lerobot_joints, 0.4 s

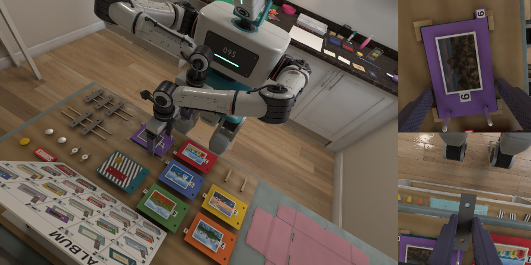R joints 106 22 -96 124 102 -82 101, 297 -43 104, 0 -1 -100, -1 100 -1, 23. L joints 101 -4 -111 81 -75 71 -10, 425 -73 27, 1 0 -100, -100 0 -1, 105. Torso joints 360. Camera 793 135 684, -61 -12 -78, -47 86 23
{"right_j1.pos": 105.6, "right_j2.pos": 21.7, "right_j3.pos": -96.2, "right_j4.pos": 124.3, "right_j5.pos": 102.2, "right_j6.pos": -81.9, "right_j7.pos": 100.5, "right_grip.pos": 18, "left_j1.pos": 101.3, "left_j2.pos": -3.5, "left_j3.pos": -110.9, "left_j4.pos": 80.8, "left_j5.pos": -75.0, "left_j6.pos": 71.2, "left_j7.pos": -10.2, "left_grip.pos": 82, "t1.pos": 360.1}

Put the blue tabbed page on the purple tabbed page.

{"right_j1.pos": 105.6, "right_j2.pos": 21.6, "right_j3.pos": -96.2, "right_j4.pos": 124.3, "right_j5.pos": 102.2, "right_j6.pos": -81.9, "right_j7.pos": 100.5, "right_grip.pos": 0, "left_j1.pos": 103.9, "left_j2.pos": -2.6, "left_j3.pos": -108.6, "left_j4.pos": 81.4, "left_j5.pos": -73.1, "left_j6.pos": 73.8, "left_j7.pos": -10.7, "left_grip.pos": 82, "t1.pos": 360.1}
